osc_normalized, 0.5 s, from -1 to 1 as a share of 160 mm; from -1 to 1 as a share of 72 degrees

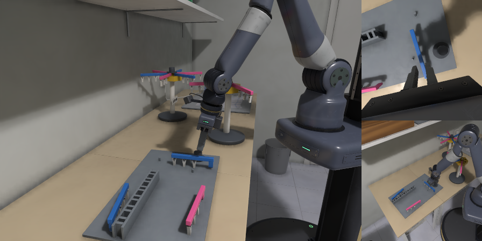R 471 -60 837, 17 -11 -98, -49 -87 1, 21. Base. Camera 745 665 1178, -26 -91 -31, -96 27 0

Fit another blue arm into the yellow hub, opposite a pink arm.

[-0.002, -0.002, -0.011, 0.000, 0.000, 0.000, 0.62, 0.000, 0.000, 0.000]
